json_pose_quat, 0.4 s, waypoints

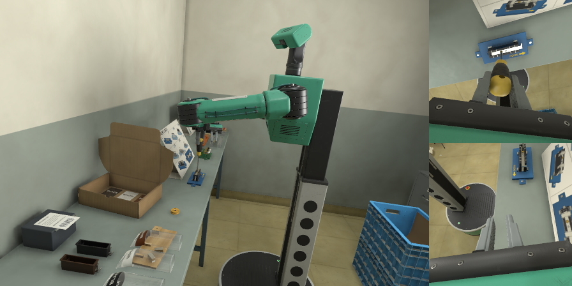R 443 -407 162, -15 73 -67, 98 20 -1, 19. L 483 -85 231, 1 1 -100, -38 -92 -1, 31. Base. Camera 243 1293 623, 11 -96 -27, -99 -14 9
{"right": {"position": [0.443, -0.407, 0.162], "rotation": [0.318, -0.578, -0.707, -0.256], "gripper": 0.019}, "left": {"position": [0.483, -0.085, 0.231], "rotation": [0.005, -0.981, 0.196, -0.005], "gripper": 0.031}, "base": [0.000, 0.000, 0.000]}

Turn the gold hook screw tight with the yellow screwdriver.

{"right": {"rotation": [0.317, -0.578, -0.707, -0.256]}, "left": {"position": [0.486, -0.084, 0.229], "rotation": [0.005, -0.777, 0.629, -0.004], "gripper": 0.021}, "base": [0.000, 0.000, -0.001]}
